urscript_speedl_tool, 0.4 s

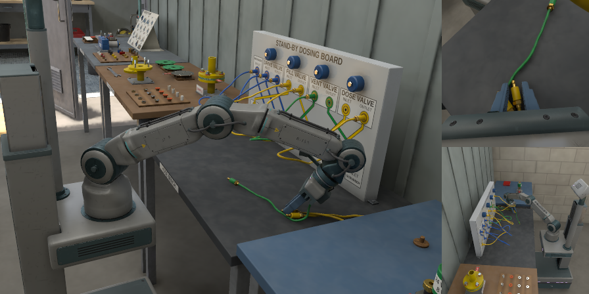R 216 586 1030, -59 79 15, 37 9 93, 24. Base. Camera 604, 2 37 93, 100 -4 0

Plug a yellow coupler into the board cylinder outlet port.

speedl(in_tool([0.009, 0.000, 0.012, -0.13, -0.33, 0.12]), a=5)
rq_move(200)
set_base([0.000, 0.000, 0.000])
